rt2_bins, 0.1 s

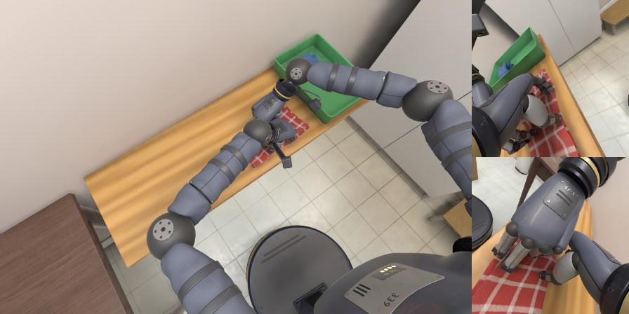R 589 -72 16, 0 0 -100, -14 99 0, 55, tips 15 12 125, 25 82 126, 6 82 125, -10 40 64, -21 39 58. L 510 -84 16, 1 -1 -100, -14 99 -1, 54, tips 15 -12 125, 25 -81 126, 6 -80 126, -10 -40 62, -21 -39 57. Base. Camera 303 191 751, 31 -16 -94, -48 -88 -1

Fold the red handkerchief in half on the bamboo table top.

0 128 128 128 128 128 128 84 128 128 128 128 126 129 128 128 128 128 128 129 128 128 128 128 128 128 128 128 128 63 128 129 127 128 127 128 128 130 128 128 128 128 128 128 128 128 128 128
